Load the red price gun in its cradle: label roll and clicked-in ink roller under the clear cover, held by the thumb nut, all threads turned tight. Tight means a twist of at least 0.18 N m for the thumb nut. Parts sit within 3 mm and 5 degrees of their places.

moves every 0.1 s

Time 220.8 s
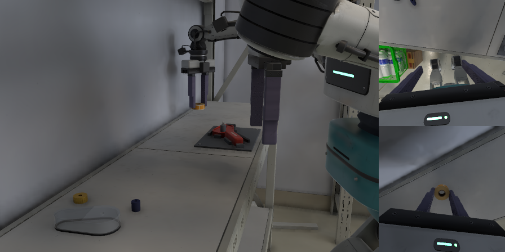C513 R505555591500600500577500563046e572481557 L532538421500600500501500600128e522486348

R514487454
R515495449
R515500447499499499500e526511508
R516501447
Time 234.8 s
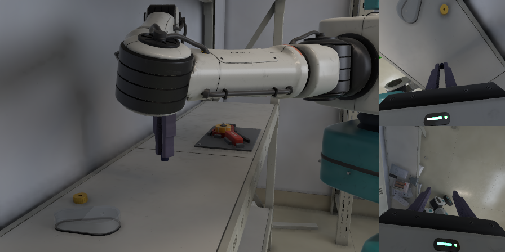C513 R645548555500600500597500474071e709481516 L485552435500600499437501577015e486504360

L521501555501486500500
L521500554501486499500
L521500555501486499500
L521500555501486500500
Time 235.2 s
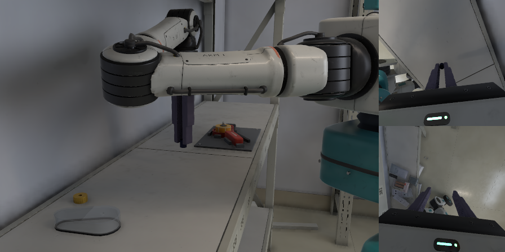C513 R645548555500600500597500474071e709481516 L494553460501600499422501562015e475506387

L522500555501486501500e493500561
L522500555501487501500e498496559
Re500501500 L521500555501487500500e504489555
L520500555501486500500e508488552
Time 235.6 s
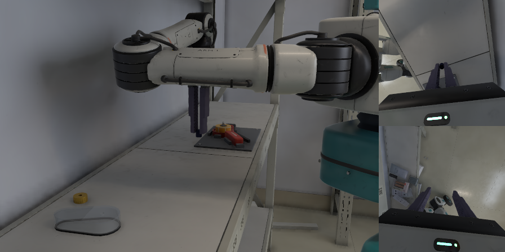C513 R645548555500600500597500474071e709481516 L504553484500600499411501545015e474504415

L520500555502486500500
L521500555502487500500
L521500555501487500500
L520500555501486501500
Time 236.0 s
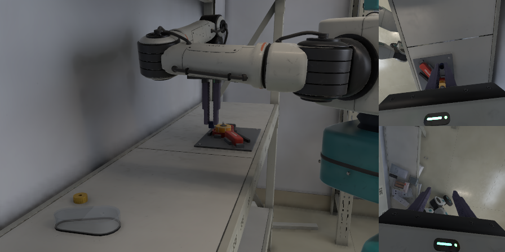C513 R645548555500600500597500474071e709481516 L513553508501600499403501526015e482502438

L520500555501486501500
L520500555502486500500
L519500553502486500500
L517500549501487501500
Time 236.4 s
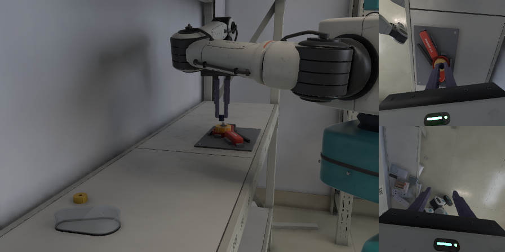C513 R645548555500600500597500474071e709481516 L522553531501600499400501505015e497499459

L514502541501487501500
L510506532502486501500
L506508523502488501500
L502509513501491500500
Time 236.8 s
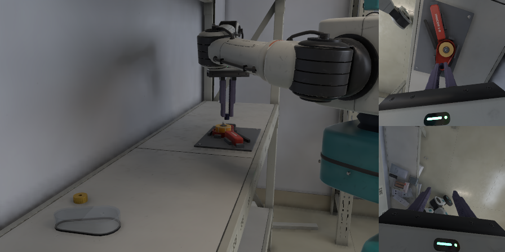C513 R645548555500600500597500474071e709481516 L527555543500600499401500486015e512499470

L500508506501494500500
L499505502
L499503501
hold
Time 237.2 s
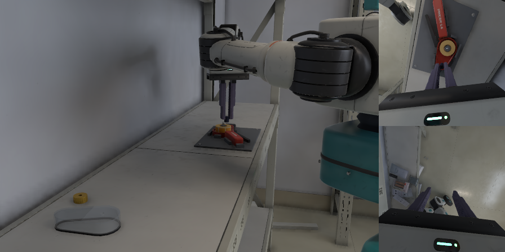C513 R645548555500600500597500474071e709481516 L527557544500600500402500482015e513500471

L500500500
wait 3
L500501499
L500501498
L500502498
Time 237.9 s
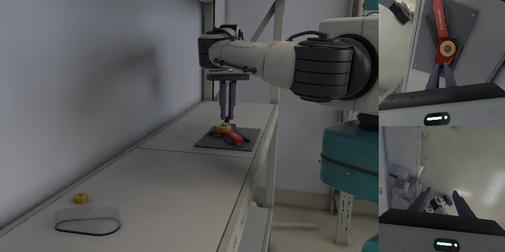C513 R645548555500600500597500474071e709481516 L527558544500600500402500482015e513500471

L500504499
L500505500
L500505500
L500507500
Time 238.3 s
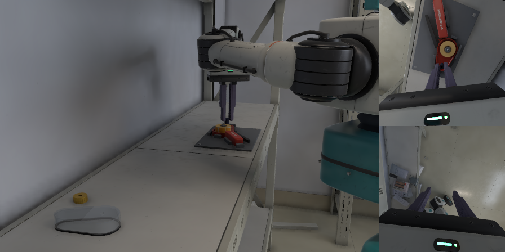C513 R645548555500600500597500474071e709481516 L527558543500600500402500482015e512501470

L500500500
hold
hold
L500500500
hold
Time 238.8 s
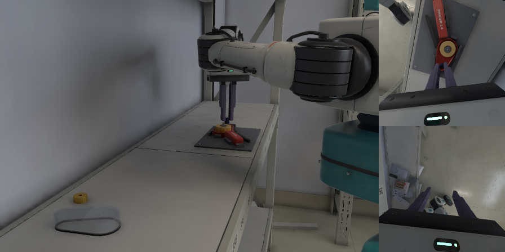C513 R645548555500600500597500474071e709481516 L527558544500600500402500482015e512500470

hold
L500499500
L500498500
hold
L500498500
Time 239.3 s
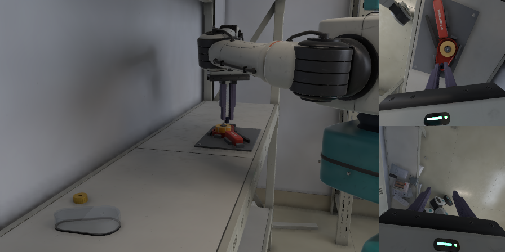C513 R645548555500600500597500474071e709481516 L527558544500600500402500482015e512500470

hold
hold
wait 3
L500501501
L499501501
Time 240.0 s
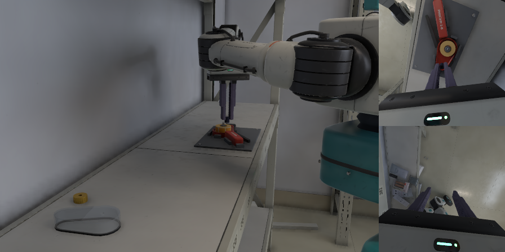C513 R645548555500600500597500474071e709481516 L527558544500600500402500482015e513500471

L499502501
L500504500
L500505500
L500505500
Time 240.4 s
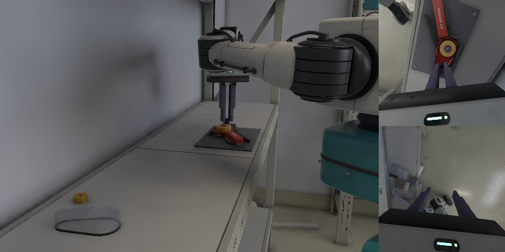C513 R645548555500600500597500474071e709481516 L527559544500600500402500482015e513501471

L500505500
L500505500
L499504500
L499504500
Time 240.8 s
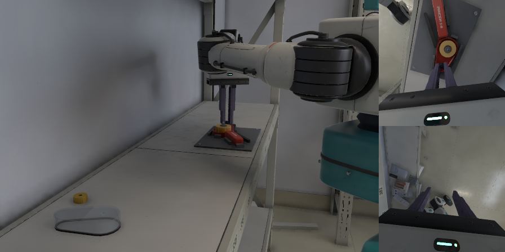C513 R645548555500600500597500474071e709481516 L527561544500600500402500482015e513502471

L500504500
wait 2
L500504500
L500506500
L500508500
L500510500
L500512500
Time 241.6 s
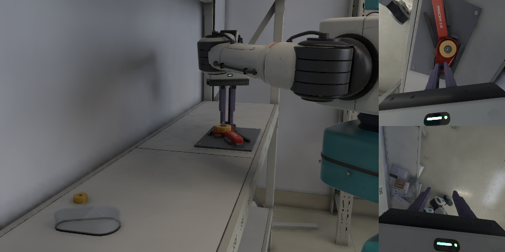C513 R645548555500600500597500474071e709481516 L527562544500600501402500482015e512502470

L500512500
L500513500
L500512500
L500509500
L500505500
L500504500
hold
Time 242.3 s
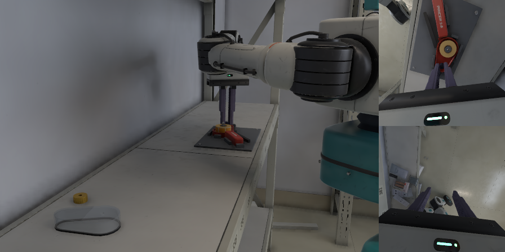C513 R645548555500600500597500474071e709481516 L527562544500600500402500482015e512502471

hold
hold
L500500500
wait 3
L500500500500500500540
L500500500500500500540
L500500500500500500540
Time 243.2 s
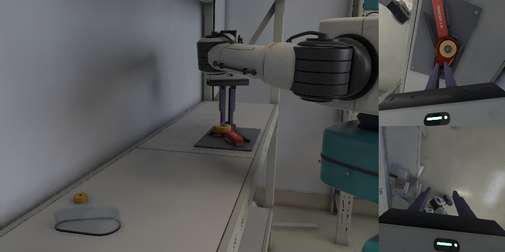C513 R645548555500600500597500474071e709481516 L527562544500600500402500482015e512502470

L500500500500500500540
L500500500500500500540
L500500500500500500529
hold
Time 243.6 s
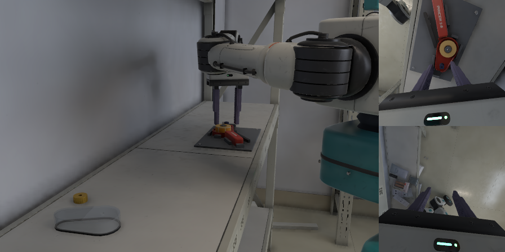C513 R645548555500600500597500474071e709481516 L527562544500600500402500482067e512502470

hold
hold
hold
L500498499
L499491498
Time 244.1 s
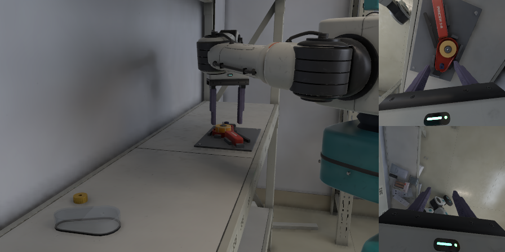C513 R645548555500600500597500474071e709481516 L527561544500600500402500482078e512502470

L496484492500499500500
L491480479500496500500
L485482465499493500500
L480490453499490499500
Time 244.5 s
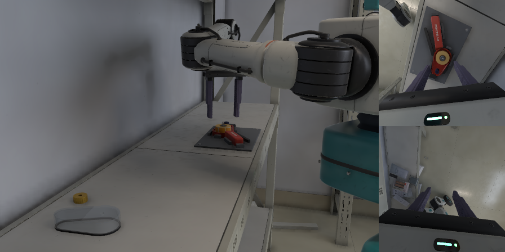C513 R645548555500600500597500474071e709481516 L522553533499600500403500475078e503499464

L477497446500487499500
L476501443499486499500
L477501443498486499500
L477500443499486500500
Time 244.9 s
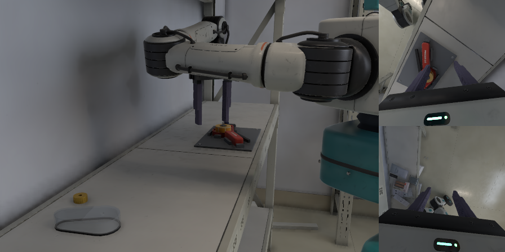C513 R645548555500600500597500474071e709481516 L512553508500600501410500456078e484501443

L476500443499486500500
L476501443498486499500
L476501443498486499500
L476501443499486500500
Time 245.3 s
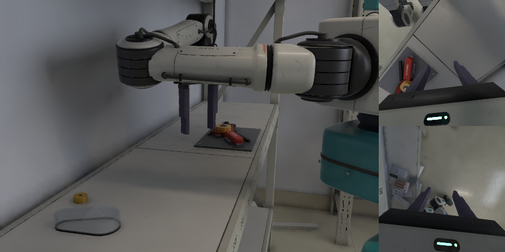C513 R645548555500600500597500474071e709481516 L501553484500600501422500438078e475503418

L476501443499486500500
L476500443498486499500
L476500443498486499500
L476500443499487500500
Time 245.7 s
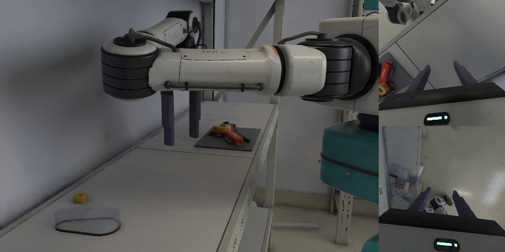C513 R645548555500600500597500474071e709481516 L491553459500600501436501423078e474504391

L476501443499487500500
L476501444499486500500
L477500444499486500500
L477500444499486500500
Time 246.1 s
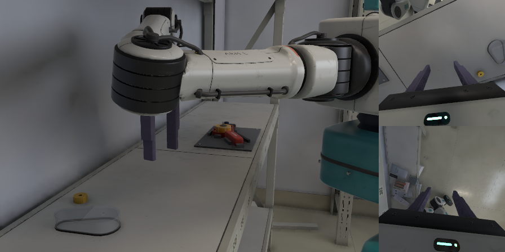C513 R645548555500600500597500474071e709481516 L480553434500600501454501411078e484504364

L476500444499486500500e532501454
L476500444499487500500e534503459
L476500444499487500500e533503466
L476500445499486500500e534496471
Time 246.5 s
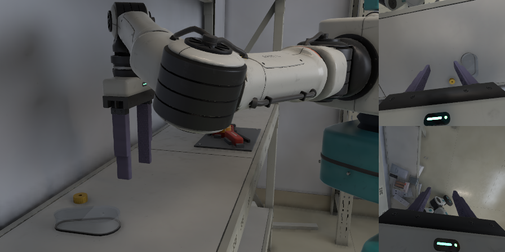C513 R645548555500600500597500474071e709481516 L470553410500600501473501404078e499505345

L478501447499486500500e533490474
L480503452499487500500e528486481
L483507461499488501500e522487487
L488514473499490501500e514496492
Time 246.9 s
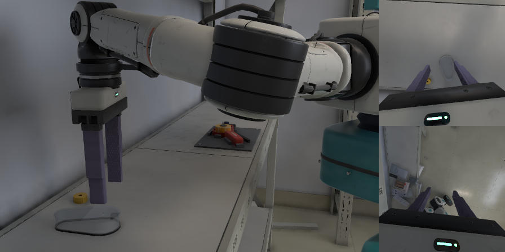C513 R645548555500600500597500474071e709481516 L462556390500600500492500400078e512500336

L493516484500493501500e508499496
L496513493500497500500
L499508497
L500504500
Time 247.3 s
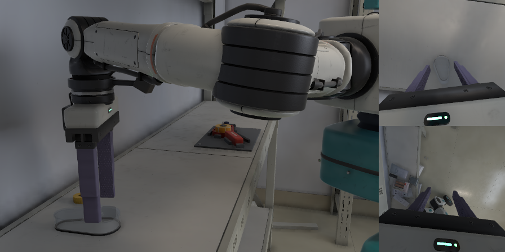C513 R645548555500600500597500474071e709481516 L461561387501600500497500400078e514500335

L500501500
hold
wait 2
L500508501
L501515501
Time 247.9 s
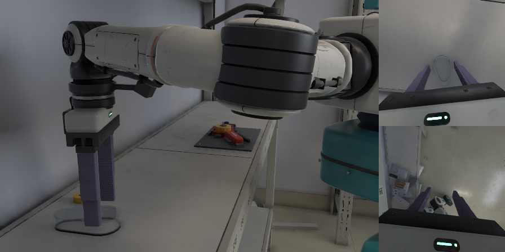C513 R645548555500600500597500474071e709481516 L461563387500600500496500400078e514500335

L501514500
L500509500
L500505500500501501500
hold
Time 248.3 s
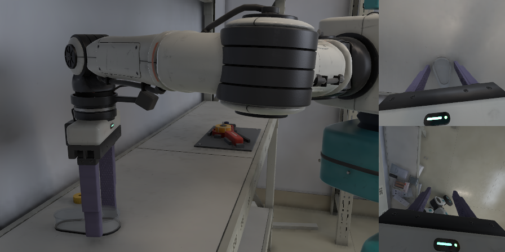C513 R645548555500600500597500474071e709481516 L461567387500600500496500400078e514499335

L500500500500500500500
hold
L500500500500500500460
L500500500500500500460
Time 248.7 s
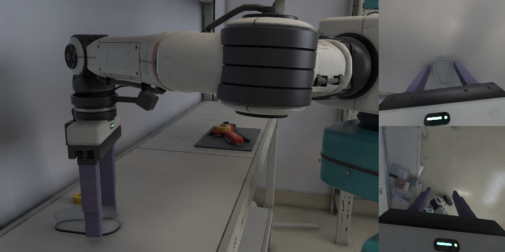C513 R645548555500600500597500474071e709481516 L461567387500600500496500400078e514499335

L500500500500500500460
L500500500500500500460
L500500500500500500490
L500500500500500500490
L500498500500500500490
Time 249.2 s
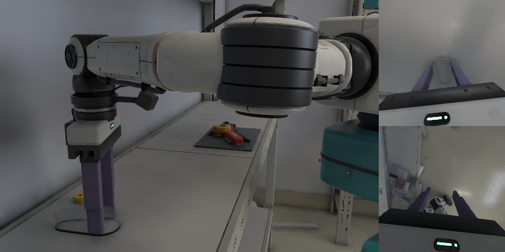C513 R645548555500600500597500474071e709481516 L461567388500600500496500400057e514499335

L500491500
L501481501500501500500e500502500
L503470506500504500500e495502503
L506465515500508499500e489501506
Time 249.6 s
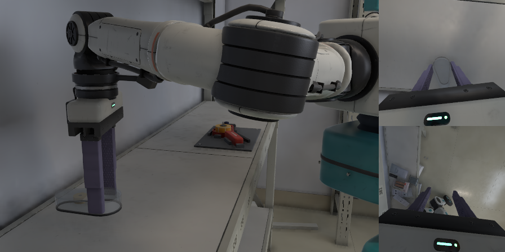C513 R645548555500600500597500474071e709481516 L462556389499600500492500400057e514500335

L513473532500513499500e481500511
L521486547500516500500e474502517
L524494555500518500500e468503523
L524498556500518499500e465505527
